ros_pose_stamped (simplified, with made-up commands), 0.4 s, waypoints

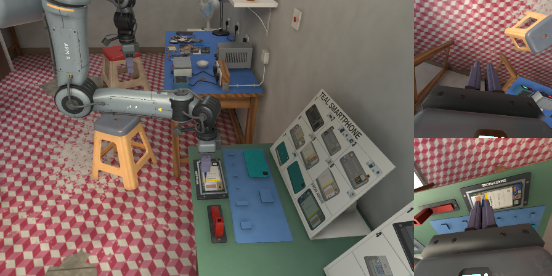R 212 -504 86, 0 -1 -100, 79 61 0, 7. L 456 70 191, -1 0 -100, 62 79 -1, 15. Base. Camera -405 -906 721, 68 44 -58, 56 -83 3
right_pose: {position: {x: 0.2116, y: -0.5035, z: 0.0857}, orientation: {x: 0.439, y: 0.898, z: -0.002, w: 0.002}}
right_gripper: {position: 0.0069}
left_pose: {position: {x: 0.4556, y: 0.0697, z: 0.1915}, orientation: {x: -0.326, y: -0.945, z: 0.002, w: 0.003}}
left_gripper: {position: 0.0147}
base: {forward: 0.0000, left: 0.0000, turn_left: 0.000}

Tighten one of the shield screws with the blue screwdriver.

right_pose: {position: {x: 0.2127, y: -0.5009, z: 0.0807}, orientation: {x: 0.770, y: 0.638, z: 0.000, w: -0.003}}
right_gripper: {position: 0.0000}
left_pose: {position: {x: 0.4552, y: 0.0704, z: 0.1914}, orientation: {x: -0.326, y: -0.945, z: 0.002, w: 0.003}}
